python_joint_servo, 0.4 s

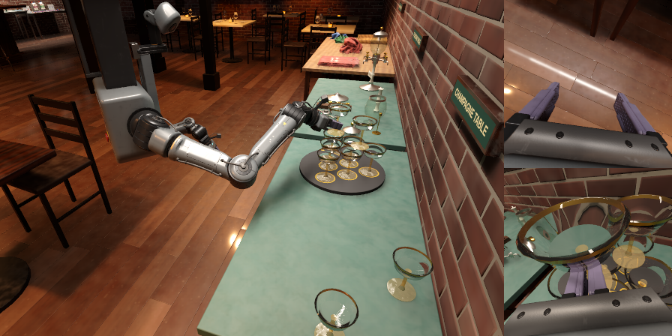R joints 60 46 -36 85 -40 -51 -98, 764 -388 935, 90 -18 -40, -19 -98 0, 9. L joints -1 25 0 104 -66 -50 -136, 468 254 530, 42 -25 -87, -54 -84 -2, 94. Torso joints 170. Base. Camera -103 -1234 1450, 40 75 -53, 88 -48 -1
right.servo_j([1.048, 0.796, -0.625, 1.488, -0.691, -0.883, -1.716])
right.gripper.move(0.009)
left.servo_j([-0.012, 0.443, -0.005, 1.814, -1.155, -0.867, -2.368])
left.gripper.move(0.094)
torso.move(0.170)
base.move(0.000, 0.000, 0.000)

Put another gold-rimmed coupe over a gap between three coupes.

right.servo_j([1.054, 0.774, -0.695, 1.395, -0.561, -0.824, -1.796])
right.gripper.move(0.000)
